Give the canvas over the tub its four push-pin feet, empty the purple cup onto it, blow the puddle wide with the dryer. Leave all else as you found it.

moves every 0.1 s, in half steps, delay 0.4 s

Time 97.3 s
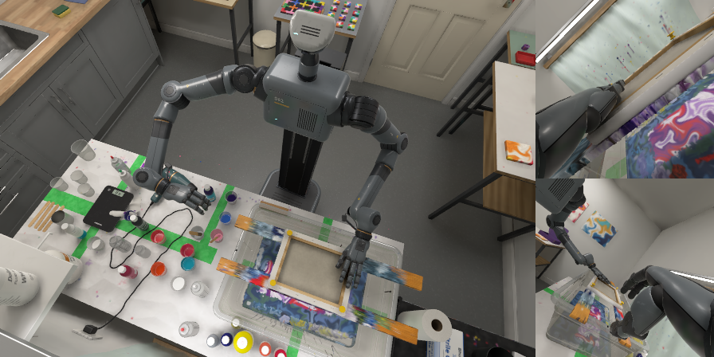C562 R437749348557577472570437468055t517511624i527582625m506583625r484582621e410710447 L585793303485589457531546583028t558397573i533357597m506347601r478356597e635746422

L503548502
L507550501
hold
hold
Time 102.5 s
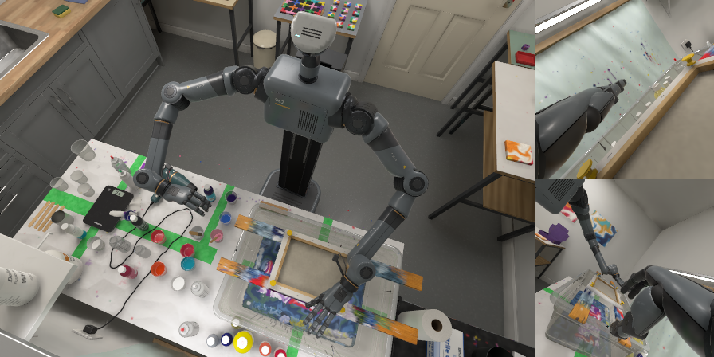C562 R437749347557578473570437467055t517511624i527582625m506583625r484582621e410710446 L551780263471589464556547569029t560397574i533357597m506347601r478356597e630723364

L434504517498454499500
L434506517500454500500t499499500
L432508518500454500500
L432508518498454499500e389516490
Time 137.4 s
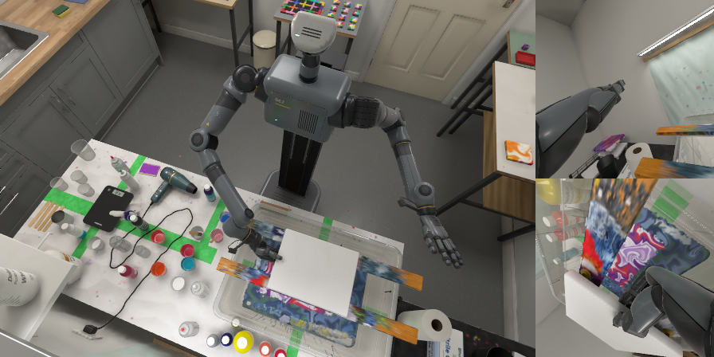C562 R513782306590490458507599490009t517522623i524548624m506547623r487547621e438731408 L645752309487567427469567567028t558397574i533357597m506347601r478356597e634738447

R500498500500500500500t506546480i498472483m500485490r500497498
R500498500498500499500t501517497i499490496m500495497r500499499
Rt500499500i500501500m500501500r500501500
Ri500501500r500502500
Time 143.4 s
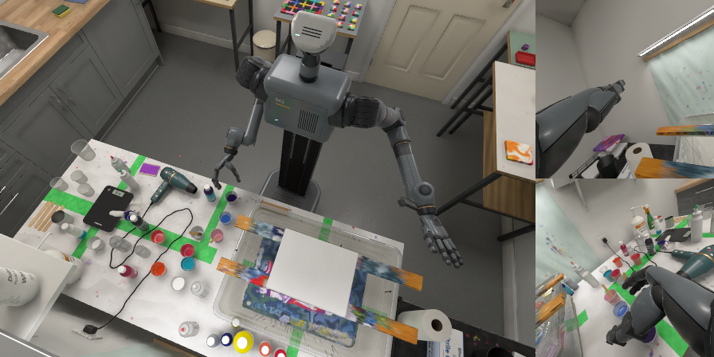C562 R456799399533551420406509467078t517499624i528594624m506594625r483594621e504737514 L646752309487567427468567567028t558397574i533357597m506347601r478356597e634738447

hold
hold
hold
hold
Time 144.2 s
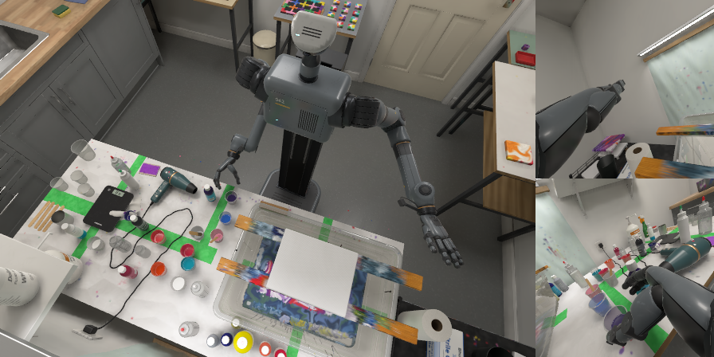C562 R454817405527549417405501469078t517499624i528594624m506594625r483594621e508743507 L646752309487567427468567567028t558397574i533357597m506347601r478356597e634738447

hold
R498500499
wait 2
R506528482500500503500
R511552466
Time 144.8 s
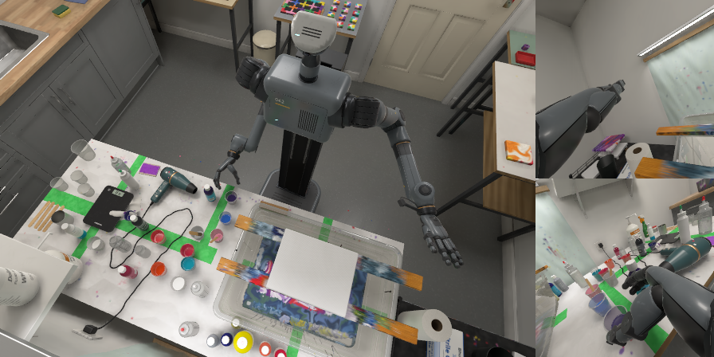C562 R454817405527549417405501469078t517499624i528594624m506594625r483594621e507743507 L646752309487567427469567567028t558397574i533357597m506347601r478356597e634738447

R511550460
R510542465
R510532467e499522469
R509522472e497516478
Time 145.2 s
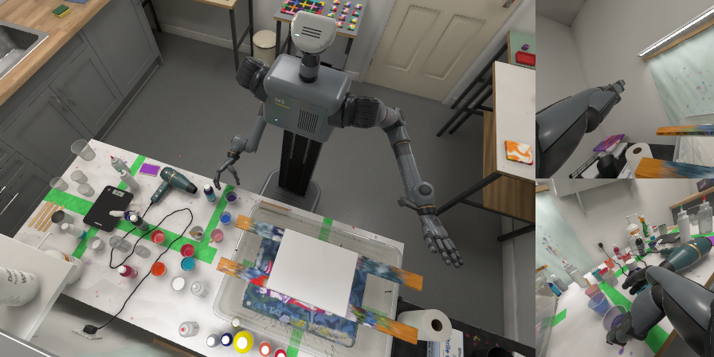C562 R454820403527550418405500469078t517499624i528594624m506594625r483594621e508745505 L645752309487567427469567567028t558397574i533357597m506347601r478356597e634738447

R506512482e500508487
Re501502496
hold
hold
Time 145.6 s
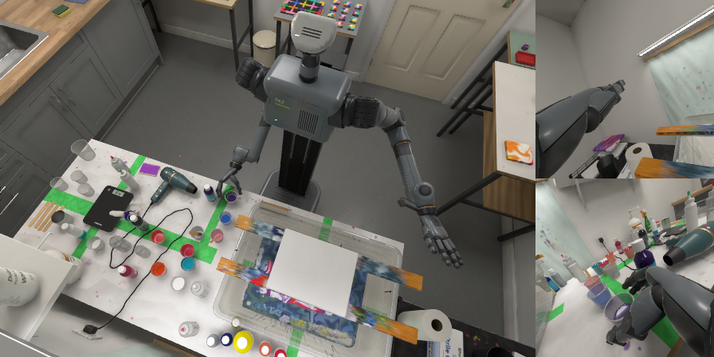C562 R456829395527550417405499469078t517499624i528594624m506594625r483594621e508752496 L645752309487567427469567567028t558397574i533357597m506347601r478356597e634738447

hold
Rt500502500i500496501m500497500r500498500
Rt500504500i499494501m500495500r500496500
Ri499494500
Rt500504500m500495500r500496500
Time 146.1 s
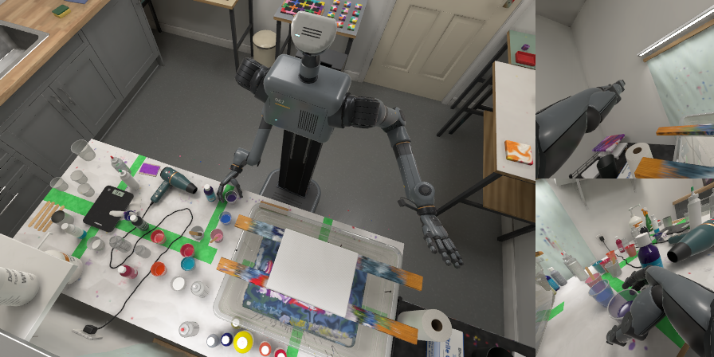C562 R457831393527550418405500469078t517499624i528594624m506594625r483594621e507753494 L645752309487567427469567567028t558397574i533357597m506347601r478356597e634738447

Rt500504500i500497500m500495500r500496500
Ri500495500m500495500r500496500
Rt500504500m500495500r500496500
Ri500496500m500495500r500496500
Rt500504500i500495500m500495500r500495500
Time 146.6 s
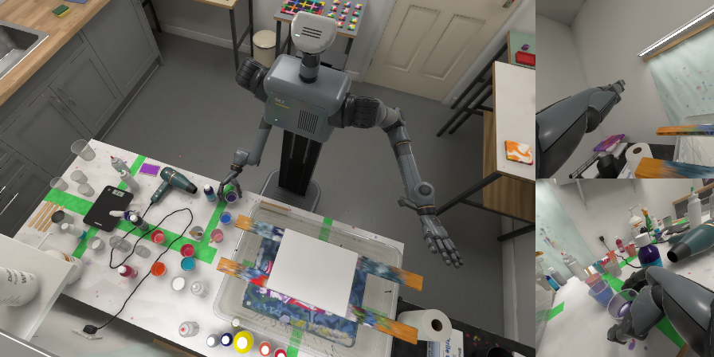C562 R457831393527550418405500469068t517503624i527587625m506589625r484590621e507753494 L645752309487567427469567567028t558397574i533357597m506347601r478356597e634738447

Rt500504500i500495500m500495500r500495500
Rt500504500i500495500m500495500r500495500
Rt500504500i500495500m500495500r500495500
Rt500499500i500499500m500499500r501494500
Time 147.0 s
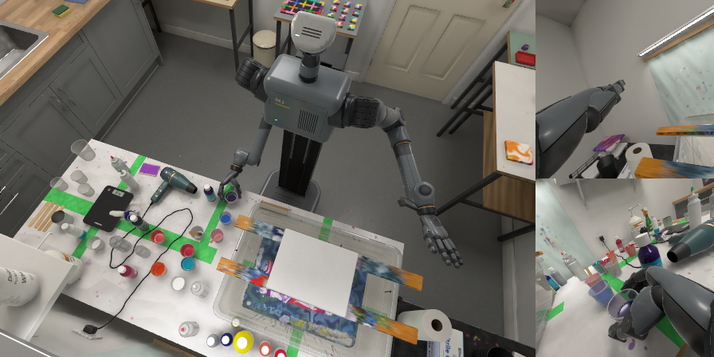C562 R457831393527550418405500469059t517507624i527583625m506583625r484585621e507753494 L645752309487567427469567567028t558397574i533357597m506347601r478356597e634738447

Rt500504500i500498500r501494500
Rt500510499i500496499m500499499
Rt501514499i500494499m500497499
R500498500t500512499r500497499
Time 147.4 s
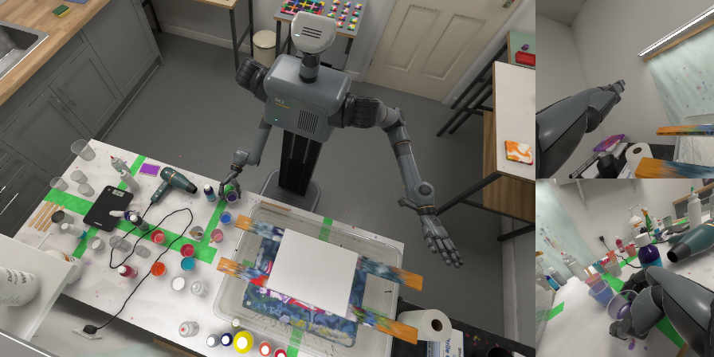C562 R457831393527550418405500469051t517510624i526578625m506577625r485578621e507753494 L645752309487567427469567567028t558397574i533357597m506347601r478356597e634738447

R499490502t500513499i499492499m500495499
R499480502500502500500e502490514
R499462502m500495499e506484522
R500448500t501512499i500494499
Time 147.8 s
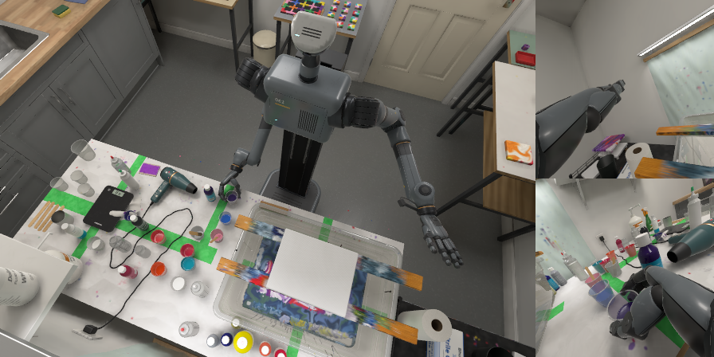C562 R457831393527550418405500469049t517511624i526577625m506578625r485574621e507753494 L645752309487567427469567567028t558397574i533357597m506347601r478356597e634738447

R500442500
R500446500
R500466500
hold
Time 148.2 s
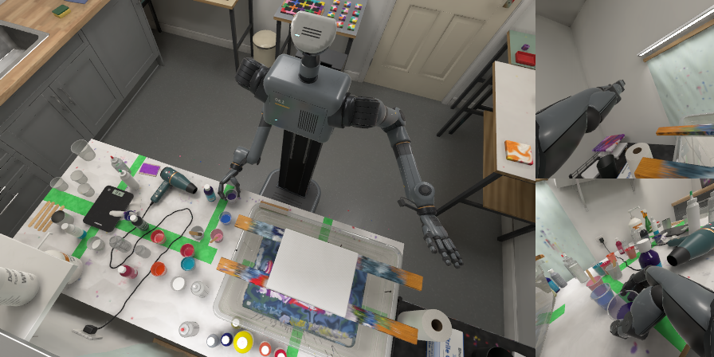C562 R457825393526550418405500470048t517512624i526576624m506577624r485574621e509750498 L645752309487567427469567567028t558397574i533357597m506347601r478356597e634738447

hold
hold
hold
R507464478500490503500
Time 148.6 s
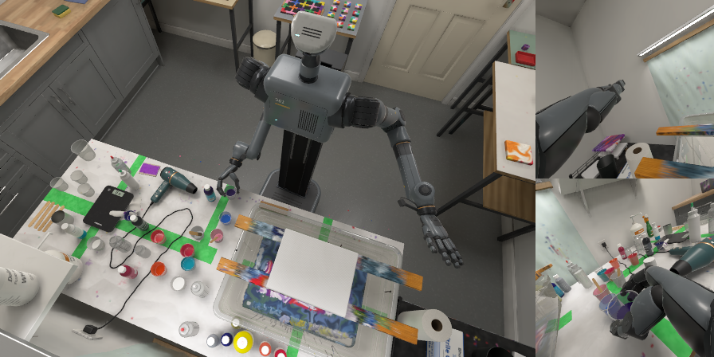C562 R457816393526550418405500469048t517512624i526576624m506577624r485574621e510747501 L646752309487567427469567567028t558397574i533357597m506347601r478356597e634738447

R516426454501480506500
R519414446501478506500
R519414446499478504500
R519414446499478504500
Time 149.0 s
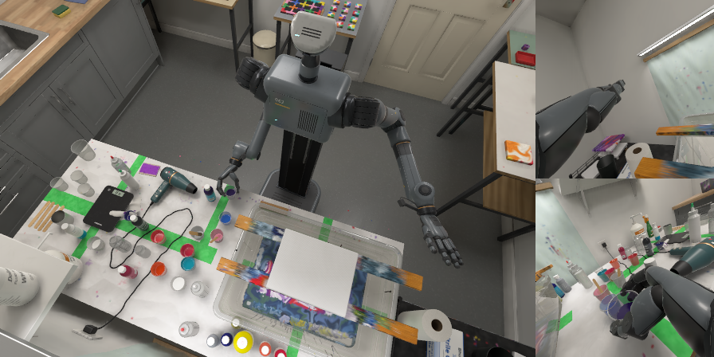C562 R457816393526550417405500469048t517512624i526576624m506577624r485574621e510747501 L645752309487567427469567567028t558397574i533357597m506347601r478356597e634738447

R521416448500476503500
R521414448499476504500
R521414448499478504500
R521416448499478504500
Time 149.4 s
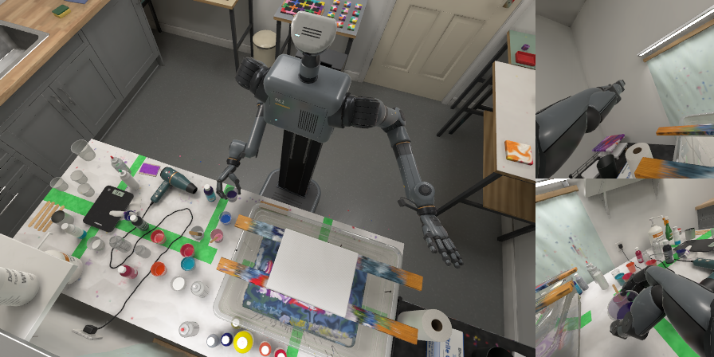C562 R462796380539552423412496453048t517512624i526576624m506577624r485574621e497748506 L645752309487567427469567567028t558397574i533357597m506347601r478356597e634738447

R522416446499476504500
R522414446499476504500
R521414448499478504500
R521418448501478506500
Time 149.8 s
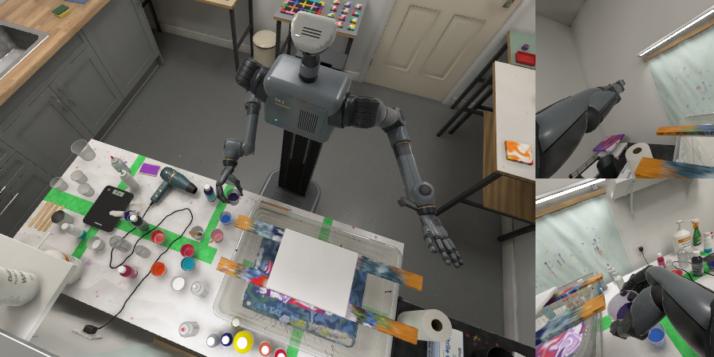C562 R467778369550553431421494438048t517512624i526576624m506576624r485574621e477752503 L645752309487567427469567567028t558397574i533357597m506347601r478356597e634738447

R525422446501478506500e402498414
R530434442499478504500
R537450440500482503500
R546470434500486503500
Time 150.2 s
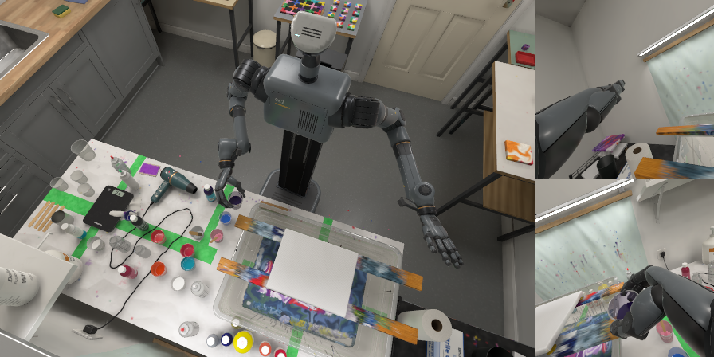C562 R471762358558555439432491427048t517512624i526576624m506577624r485574621e461754493 L645752309487567427469567567028t558397574i533357597m506347601r478356597e634738447

R556488432499486502500
R562502430499488502500
R567512428499492502500
R568516426499492502500
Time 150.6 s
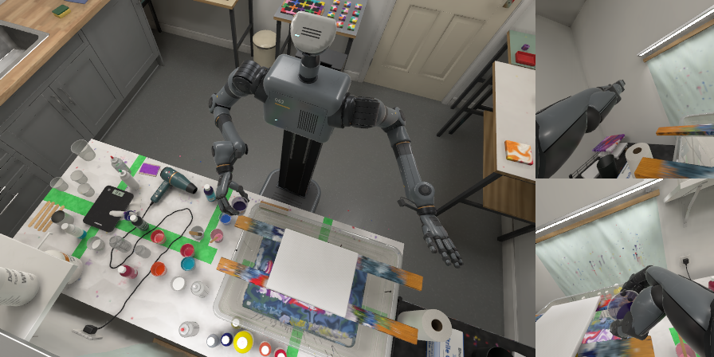C562 R478747343565557450445490417048t517512624i526576624m506577624r485574621e443755468 L645752309487567427469567567028t558397574i533357597m506347601r478356597e634738447

R569518427499492502500
R569518427499492502500
R569518427499492502500
R569518427500492503500e534488420
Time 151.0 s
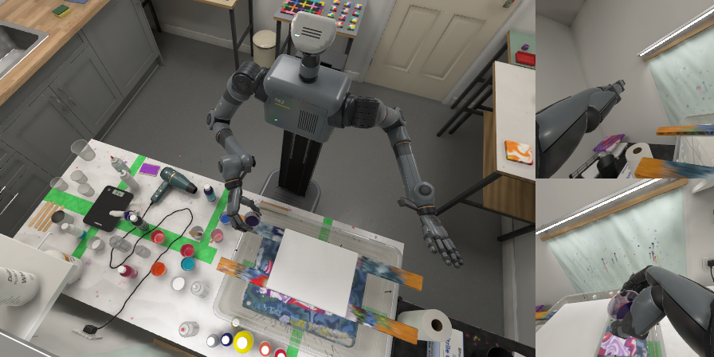C562 R490747330568558455452489413048t517512624i526576624m506577624r485574621e445757453 L645752309487567427469567567028t558397574i533357597m506347601r478356597e634738447

R569518427500492503500
R568518429499492502500e529474424
R567518433498492503500e509460423
R557516446495494509500e500456432
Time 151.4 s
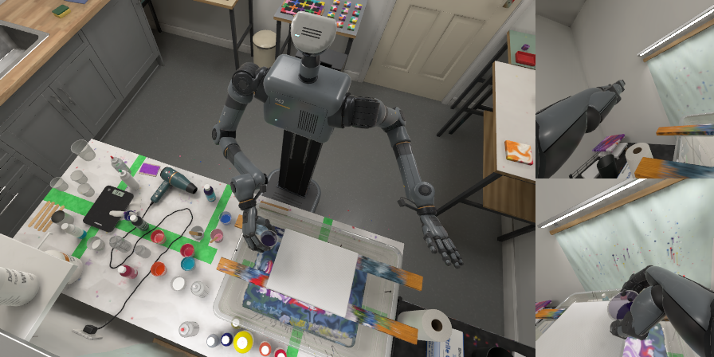C562 R505751313570558460458488410048t517512624i526576624m506577624r485574621e453758435 L645752309487567427469567567028t558397574i533357597m506347601r478356597e634738447

R548514458492494517500e505462445
R535512474488496521500e514478465
R524510488486498525500e518494484
R512506497489500517500e512502494
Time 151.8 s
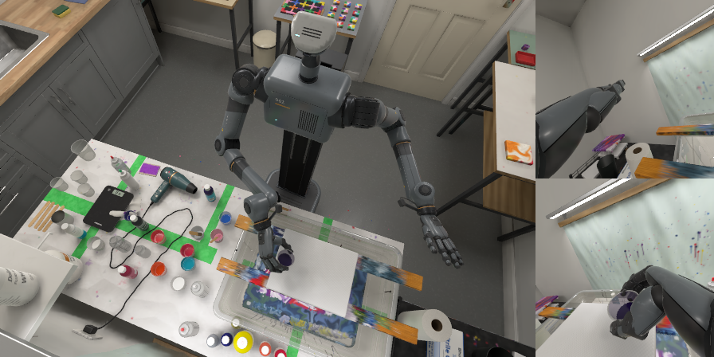C562 R520755298571560464464487407048t517512624i526576624m506577624r485574621e458751417 L646752309487567427469567567028t558397574i533357597m506347601r478356597e634738447

Rt501513499i499493500r500499500e506502499
hold
hold
hold
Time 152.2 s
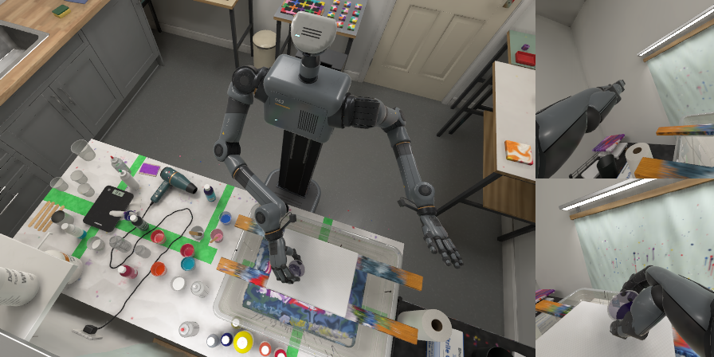C562 R527758291562568462470475408048t517512624i526576624m506577624r485573621e460746408 L645752309487567427469567567028t558397574i533357597m506347601r478356597e634738447

hold
R505502504492500517500
R509504505483500532500
R512506507479502537500
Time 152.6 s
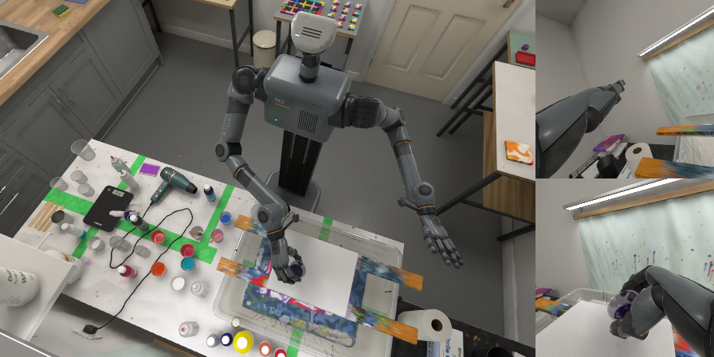C562 R528758291561569460471473408047t517512624i526575625m506577624r485574621e461746408 L645752309487567427469567567028t558397574i533357597m506347601r478356597e634738447

R512508507479502537500
R512508507481500538500
R511510506481500538500e507500498
R511508506479500537500e505498496
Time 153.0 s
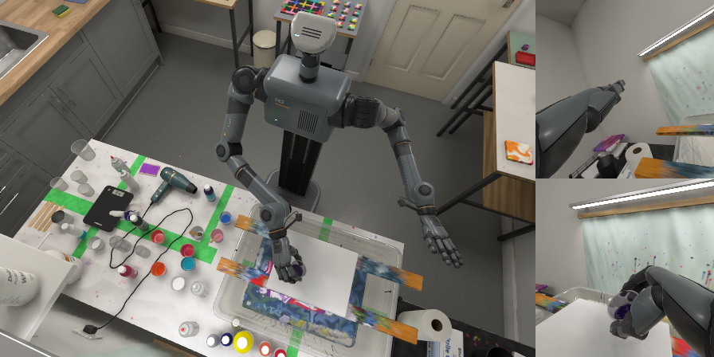C562 R528759291552573456475464410047t517512624i526575625m506577624r485574621e462747409 L645752309487567427469567567028t558397574i533357597m506347601r478356597e634738447

R512506507479500537500t501514499i499493499m500494500
R514502508481500538500
R514500508482500536500
R514498508480500535500
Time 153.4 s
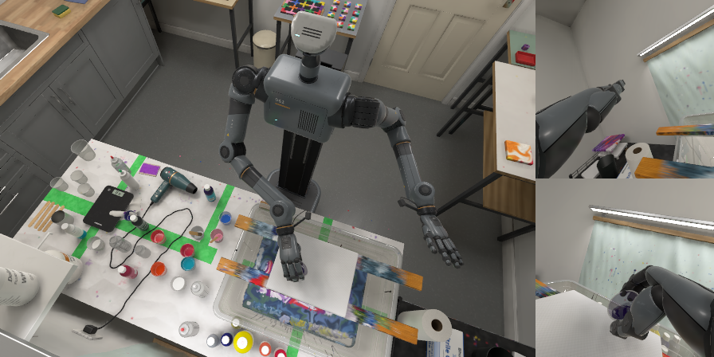C562 R530762292527578443490443418047t517512624i526575625m506577624r485574621e465748409 L646752309487567427469567567028t558397574i533357597m506347601r478356597e634738447

R512496507479500537500
R512496507481500538500e501488486
R514498508481500538500e499488484
R514498508479500537500e503490487
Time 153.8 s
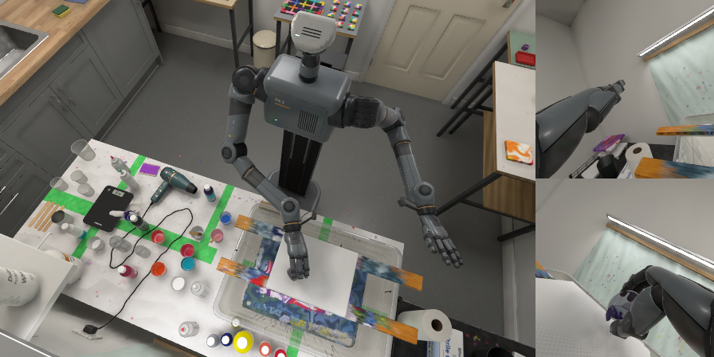C562 R532762293508574433506433426047t517512624i526575625m506576625r485573621e466748408 L646752309487567427469567567028t558397574i533357597m506347601r478356597e634738447

R512500507479500537500e504490488
R512498507482500536500e505488486
R512498507482500536500
R512496507481500538500
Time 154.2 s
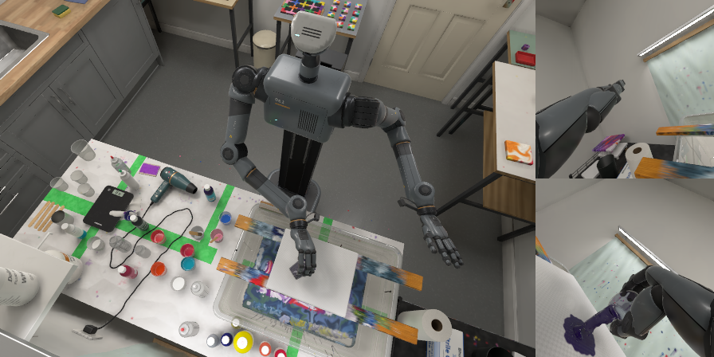C562 R534760294488562423527427437047t517512624i526575625m506576625r485573621e467746406 L645752309487567427469567567028t558397574i533357597m506347601r478356597e634738447

R511494506480500535500
R506496505488500521500
hold
hold
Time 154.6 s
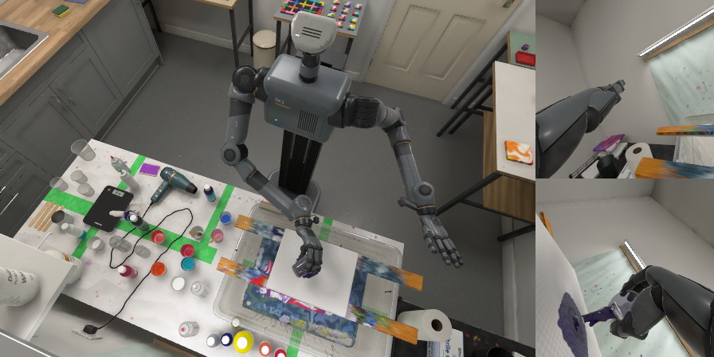C562 R536759295472544415548430448047t517512624i526575625m506576625r485573621e468744403 L645752309487567427469567567028t558397574i533357597m506347601r478356597e634738447

hold
hold
hold
hold
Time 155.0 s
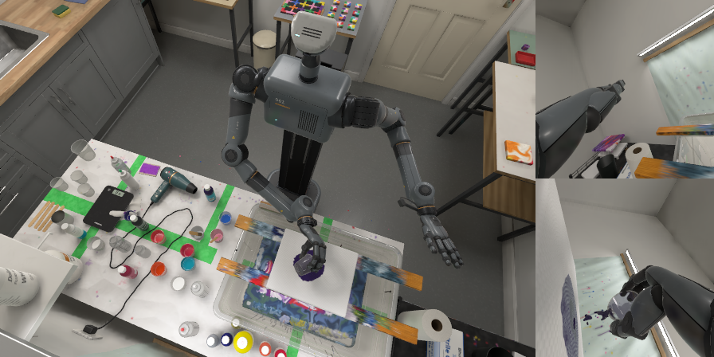C562 R537758296466531411560435454047t517512624i526575625m506576625r485573621e469742402 L646752309487567427469567567028t558397574i533357597m506347601r478356597e634738447

hold
hold
hold
hold
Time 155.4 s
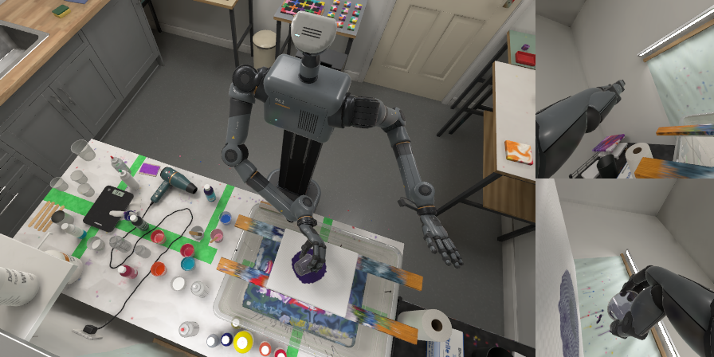C562 R537758296466531411560435454047t517512624i526575625m506576625r485573621e469742402 L645752309487567427469567567028t558397574i533357597m506347601r478356597e634738447

hold
hold
hold
hold
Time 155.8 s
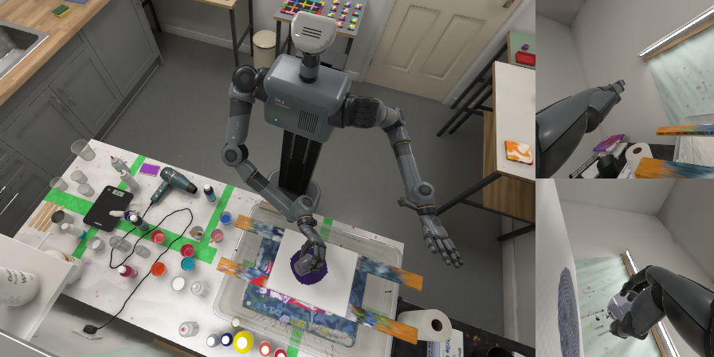C562 R537758296466532411560435454047t517512624i526575625m506576625r485573621e469742402 L645752309487567427469567567028t558397574i533357597m506347601r478356597e634738447

hold
hold
hold
hold
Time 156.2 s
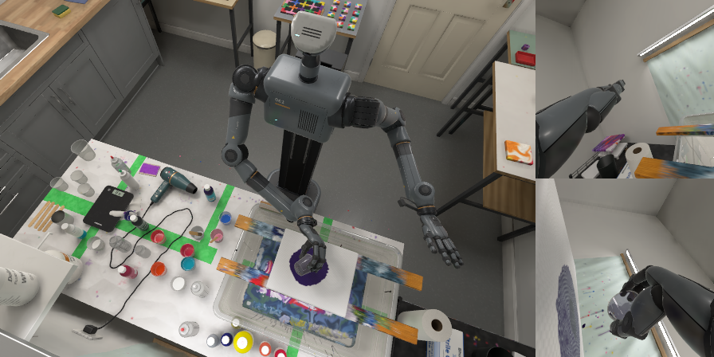C562 R537758296466532411560435454047t517512624i526575625m506576625r485573621e469742402 L645752309487567427469567567028t558397574i533357597m506347601r478356597e634738447

hold
hold
hold
hold
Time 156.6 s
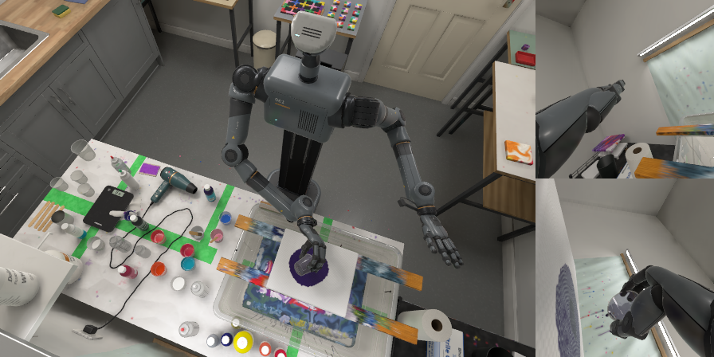C562 R537758296466532411560435454047t517512624i526575625m506576625r485573621e469742402 L645752309487567427469567567028t558397574i533357597m506347601r478356597e634738447

hold
hold
hold
hold
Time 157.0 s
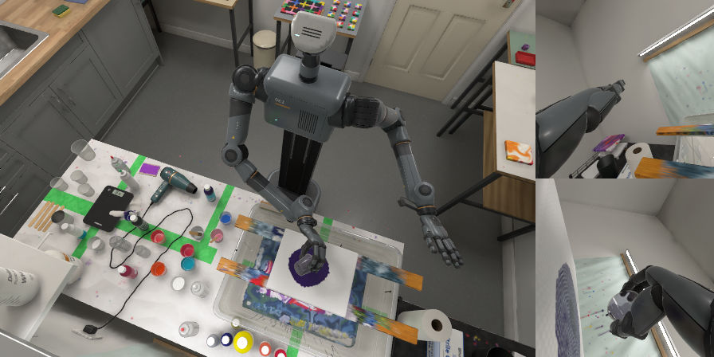C562 R537758296466532411560435454047t517512624i526575625m506576625r485573621e469742402 L645752309487567427469567567028t558397574i533357597m506347601r478356597e634738447

hold
hold
hold
hold
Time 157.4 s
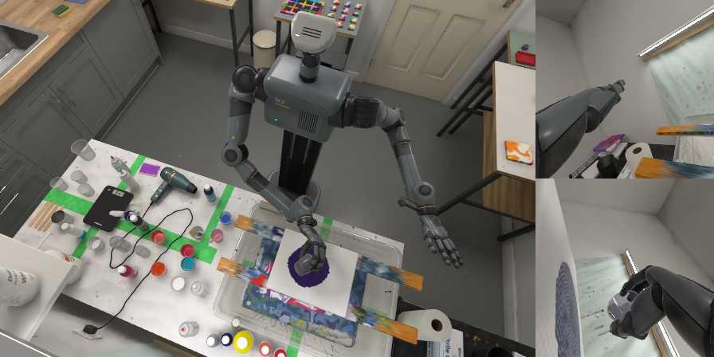C562 R537758296466532411560435454047t517512624i526575625m506576625r485573621e469742402 L645752309487567427469567567028t558397574i533357597m506347601r478356597e634738447

hold
hold
hold
hold
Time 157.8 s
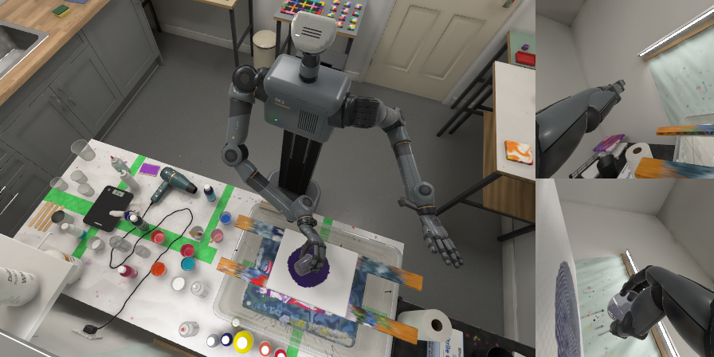C562 R537758296466532411560435454047t517512624i526575625m506576625r485573621e469742402 L645752309487567427469567567028t558397574i533357597m506347601r478356597e634738447

hold
hold
hold
hold
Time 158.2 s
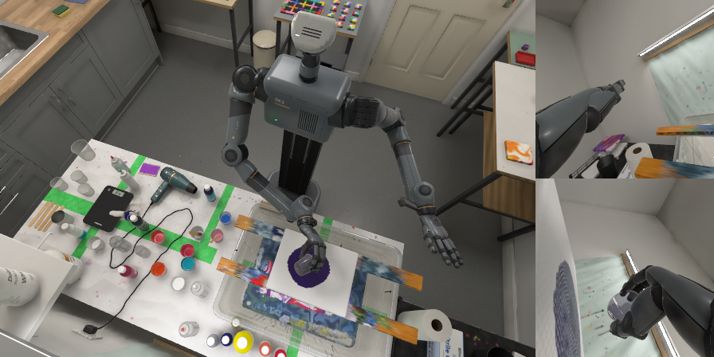C562 R537758296466532411560435454047t517512624i526575625m506576625r485573621e469742402 L645752309487567427469567567028t558397574i533357597m506347601r478356597e634738447

hold
R491500495511500476500
R483500492524500453500
R480500490530500445500
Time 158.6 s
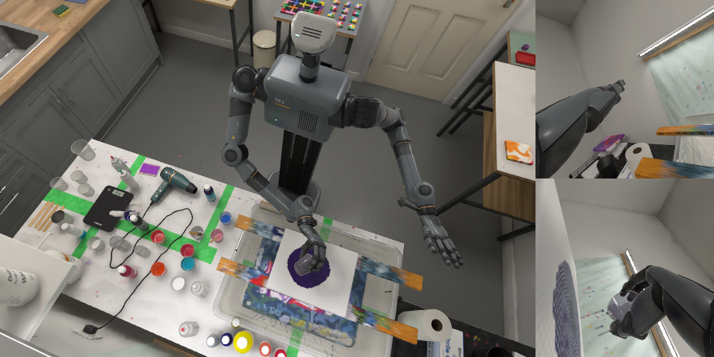C562 R537758296466532411560435454047t517512624i526575625m506576625r485573621e469742402 L645752309487567427469567567028t558397574i533357597m506347601r478356597e634738447

R480498490529500444500
R479496491527500445500e491512515
R480494490529500447500e490510513
R480492490530500445500e493508512
